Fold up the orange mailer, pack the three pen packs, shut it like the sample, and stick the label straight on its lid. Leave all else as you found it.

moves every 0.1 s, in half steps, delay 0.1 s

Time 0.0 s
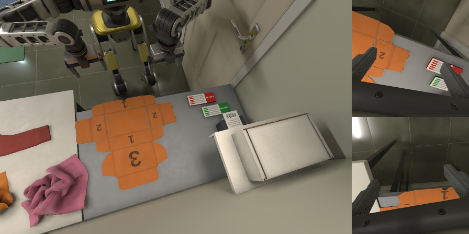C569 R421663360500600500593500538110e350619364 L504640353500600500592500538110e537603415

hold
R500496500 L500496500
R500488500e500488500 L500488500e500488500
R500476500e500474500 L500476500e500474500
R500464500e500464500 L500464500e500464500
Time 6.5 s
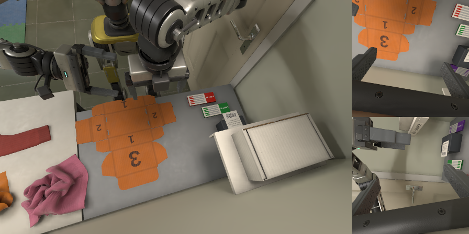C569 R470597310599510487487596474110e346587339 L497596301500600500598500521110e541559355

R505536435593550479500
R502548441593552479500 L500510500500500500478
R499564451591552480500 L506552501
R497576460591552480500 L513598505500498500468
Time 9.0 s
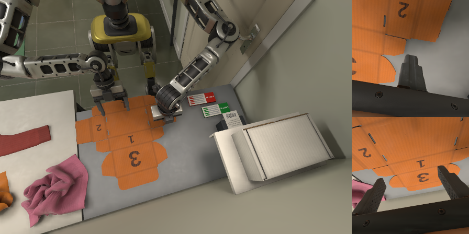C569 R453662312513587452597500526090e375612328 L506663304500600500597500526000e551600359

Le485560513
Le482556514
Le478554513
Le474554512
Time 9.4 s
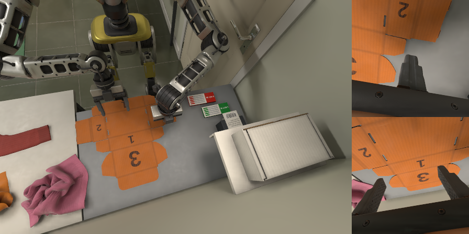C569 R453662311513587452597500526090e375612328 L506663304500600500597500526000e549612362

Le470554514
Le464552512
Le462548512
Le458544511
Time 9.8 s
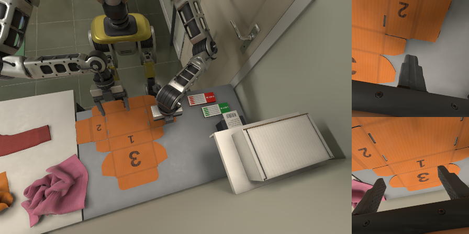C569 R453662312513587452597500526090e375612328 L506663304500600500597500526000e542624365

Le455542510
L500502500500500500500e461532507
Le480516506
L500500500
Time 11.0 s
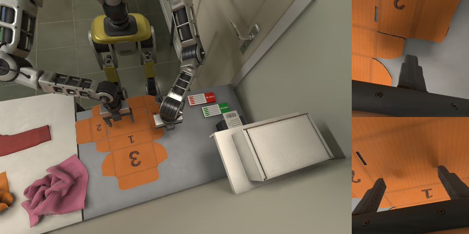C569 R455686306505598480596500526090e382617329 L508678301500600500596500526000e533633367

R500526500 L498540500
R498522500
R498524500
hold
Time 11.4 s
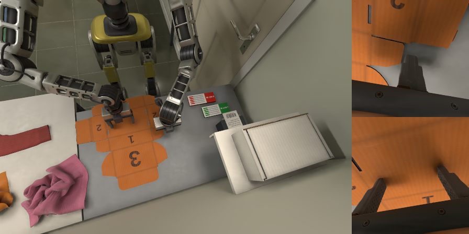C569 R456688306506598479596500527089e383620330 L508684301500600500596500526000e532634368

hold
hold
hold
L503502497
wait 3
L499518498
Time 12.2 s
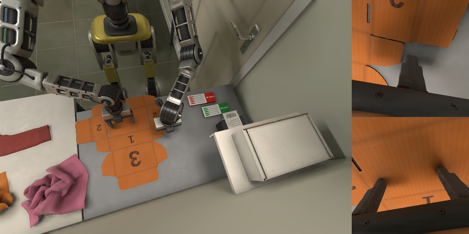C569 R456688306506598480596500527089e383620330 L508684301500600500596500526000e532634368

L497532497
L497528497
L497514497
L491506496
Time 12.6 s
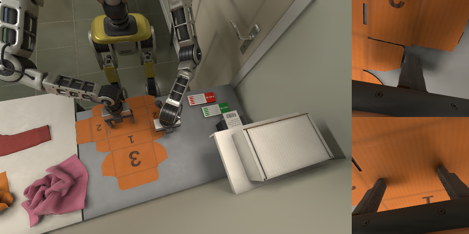C569 R456688306506598480596500527089e383620329 L508689300500600500596500526000e530635368

L487502495
L489488493
L489472493
L481460492499502504500
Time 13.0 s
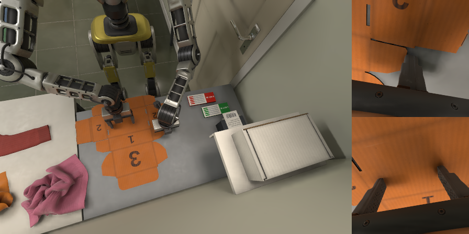C569 R456688306506598480596500527089e383620330 L506689300501600500596499527000e529635368

L474456490498500508500
L462460487497500512500
L454466485497500514500
L444478483496502516500
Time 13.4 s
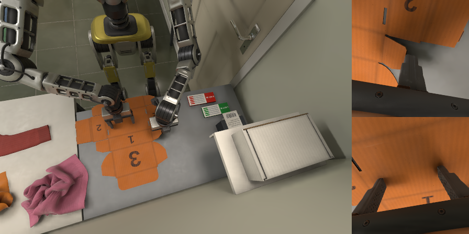C569 R456688306506598479596500526090e383620330 L503679299497600499596503527000e529633366

L441490482496502516500
L441508482496500516500
L443524482497500514500
L450536484497500512500
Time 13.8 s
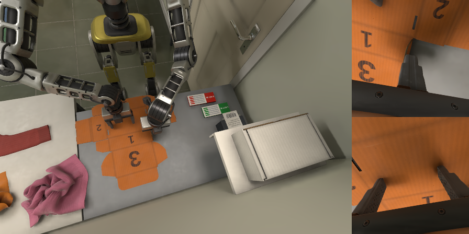C569 R456688306506598479596500526090e383620330 L491676296487599496596514526000e524633364

L458542486498500510500
L473550492
L485552494
L495538497
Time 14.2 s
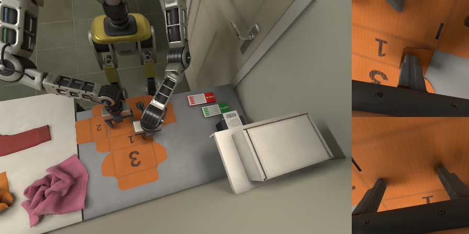C569 R456688306506598479596500526090e383620330 L482684293480598495595520525000e518634363

L500514498
L516474504500500498500
L533434516502500492500
L545422544503500486500e552498514
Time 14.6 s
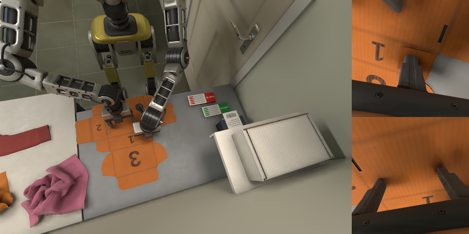C569 R456688306506598479596500526090e383620330 L482685294481598495595520525000e518635364

L549440573507500481500
L545478599507500481500
L535508613505500487500e560532570
L529524622505500489500e581514568
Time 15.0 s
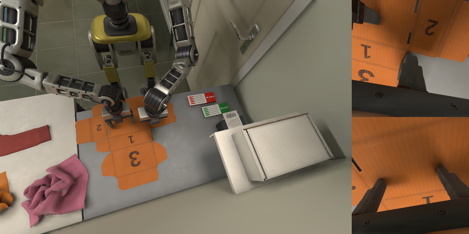C569 R456688306506598480596500526090e383619330 L491673308493600497596508526000e529637370

L527528621505500489500e592492563
L517544619e572496570
L506560606e544510576
L499558566
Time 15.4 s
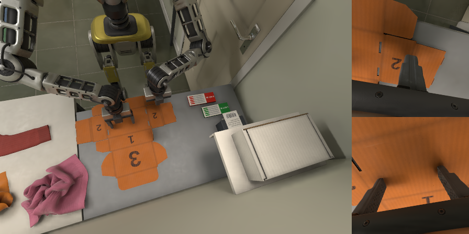C569 R456688306506598480596500526090e383620330 L497679334500600499597500526000e546639385

L497544520
L498526500
L497514497
L493506496
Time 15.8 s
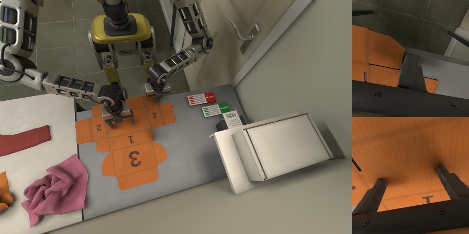C569 R456688306506598480596500526090e383620330 L496689342500600499597500526000e548641393

L487500495
L489486493
L487472493
L481462492
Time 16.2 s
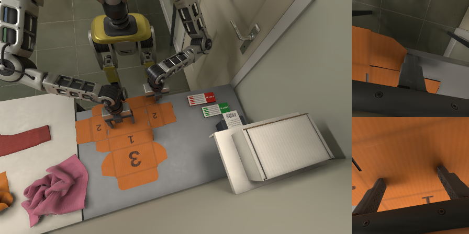C569 R456688306506598480596500526090e383620330 L495688342501600500596499526000e546641392

L474458490499500506500
L462458487497500512500
L453464483496500516500
L445478481496500518500
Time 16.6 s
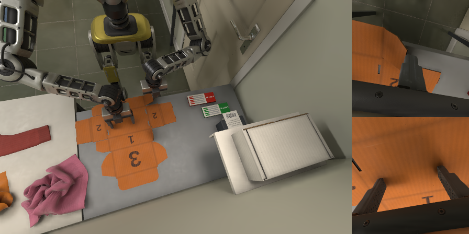C569 R456688306506598479596500527089e383620330 L491679341498600499596502526000e544641388

L441490480494500515500
L441506480496500516500
L443516482496500516500
L450530484497500512500
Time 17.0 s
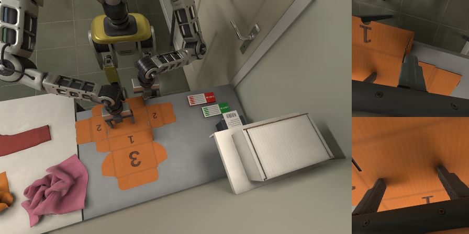C569 R456688306506598479596500527089e383620330 L479676338487599497596514526000e538643385

L460542486498500510500
L473550492
L487550495
L495536497
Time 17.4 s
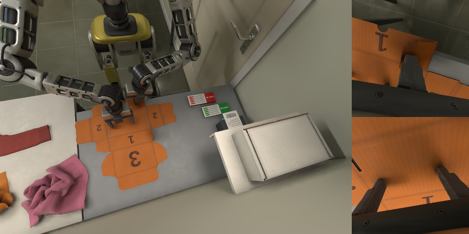C569 R456688306506598479596500527089e383620330 L471683335480598495594520526000e533646386

L500514498
L516474502501500496500
L533434510502504492500
L538418523499524485500e532470470
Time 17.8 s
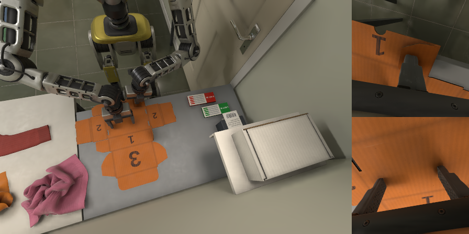C569 R456688306506598479596500527089e383620330 L471685336481598495595520526000e533646386

L533432536501540480500e541454458
L520462527501530486500e530464468
L510488511501512494500
hold
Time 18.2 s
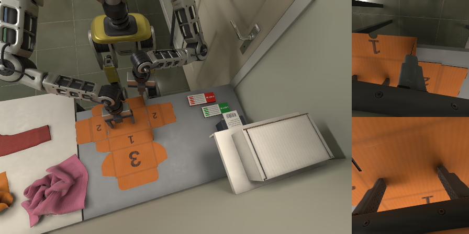C569 R456688306506598479596500527089e383620330 L477672342491600497599509507000e540639380

hold
hold
hold
hold
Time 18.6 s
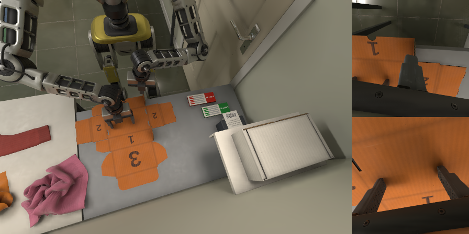C569 R456688306506598479596500527089e383620329 L477672342492600497599509506000e540639379

L499502506500538498500e519472480
L496504516499576496500
L497504520497590495500
L495506521497592495500
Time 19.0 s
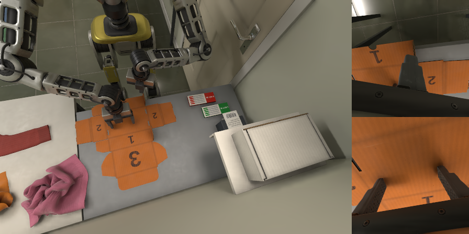C569 R456688306506598479596500527089e383620330 L477672344493600499597507478000e543634376

L497506520497592493500
L497504520499590494500
L495504519499590494500
L496510516499584496500
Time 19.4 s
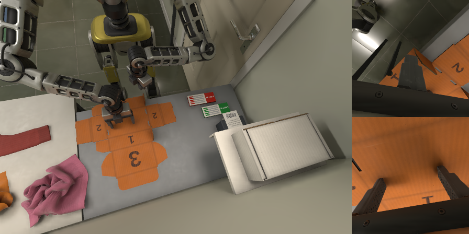C569 R456688306506598479596500527089e383620330 L476673349497600500562502422000e544630372

L500542502499554498500
L505570487
L507554481
L505518481
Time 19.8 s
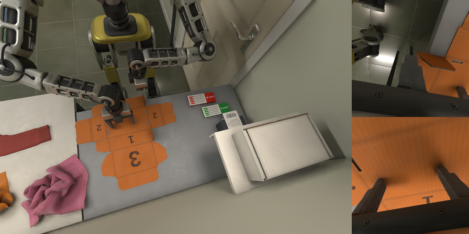C569 R456688306506598479596500527089e383620330 L476681350500600500526500403000e545629372

L505492481
L505480479
L509472469500500500500
L510470459e503476480
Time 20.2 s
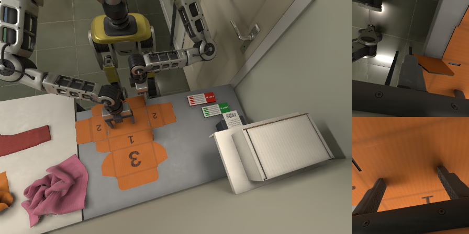C569 R456688306506598479596500526089e383620330 L477681347500600500526500403000e545628371

L512472449
L513478444
L517488438
L519500437
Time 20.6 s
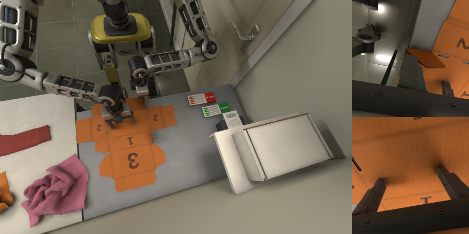C569 R456688305506597478597500526090e384620330 L479675339500600501525502403000e545624367

L518514443
L515518454
L510492476
L506462491500498498533
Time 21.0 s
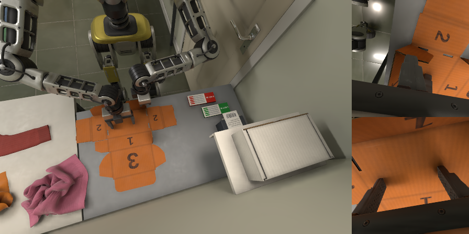C569 R456688305506597478597500526090e384620330 L481673328499600500526500403000e544621364

L508458475500498500500
L513480452502500500540
L517494436502500500534
L518498434502500500540
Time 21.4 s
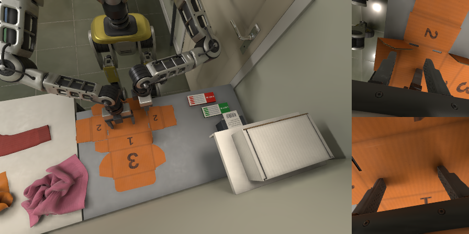C569 R456688305506598479597500526090e383620329 L483666322500600501526501403052e543618361

L518502430504500501528
L519512426504500501517
L524524417504500501500
L526540416504500501500
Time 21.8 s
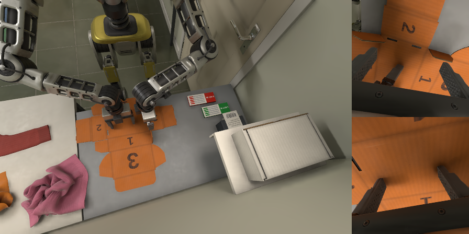C569 R456688305506598479597500526090e383620330 L487667308499600503526504404110e538615357

L515564452
L503578497
L495556521
L492520527
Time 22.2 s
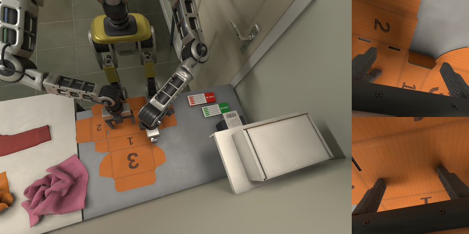C569 R456688305506598479597500526090e383620330 L490679298499600506526506404110e531617354

L490500533504500501500
R495526503 L490488535510502502500e516496504
L488480540514502503500
L487476548518502504500
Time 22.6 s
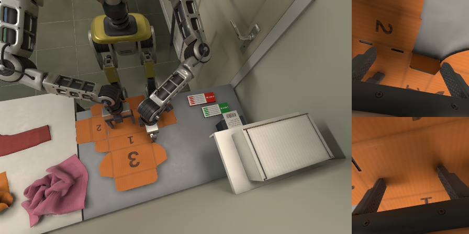C569 R456688306506598479596500527090e383620329 L490678302499600503527504404110e534617356

L485478556523500505500
L484482560527500506500
L483494564525502506500
L483506562519502505500
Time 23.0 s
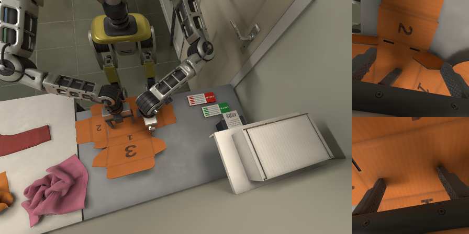C569 R456688306506598479596500528090e383620329 L487671310496599513527514405110e537616357

L484520558
L488530551508502500500
L494534534499502498500
L497534514489500495500
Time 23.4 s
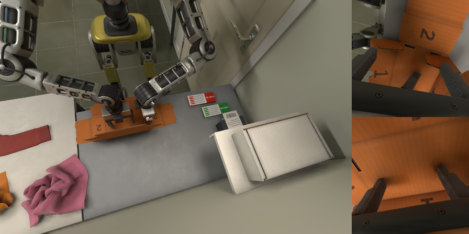C569 R456688306506598479596500528090e383620330 L484671321495598517526518405109e540619360

L501530502487500495500
L503528497489502495500
L507524489497502497500
L508522481500500500496
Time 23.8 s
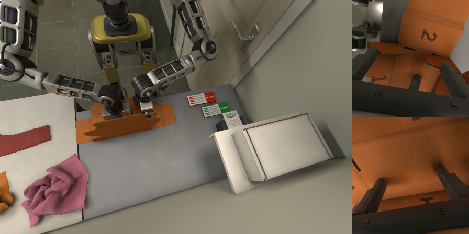C569 R456688306506598479596500528090e383620330 L483674323498600504526505404110e542621363

L509524479
L509526479499500498488
L508530483
L507534487495500497487
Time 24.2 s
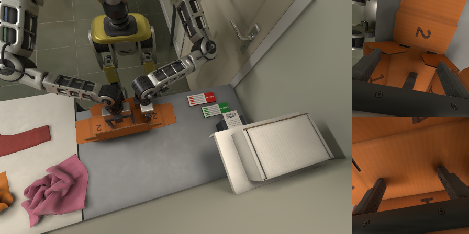C569 R456688306506598479596500528090e383620330 L484673319498600504526504403095e541620361

L504536491
L503538495497500497488
L502542499497500497500
L500542500497500497491
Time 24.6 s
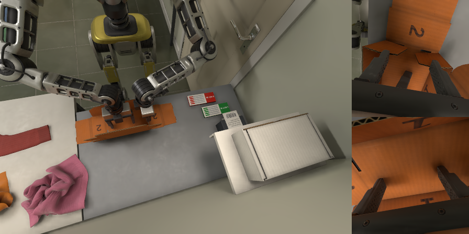C569 R456688306506598479596500528090e383620329 L485673316499600502526502403070e541619361

L501542506500498498500
L500540508502498500493
L500540508
L501538506502500499500
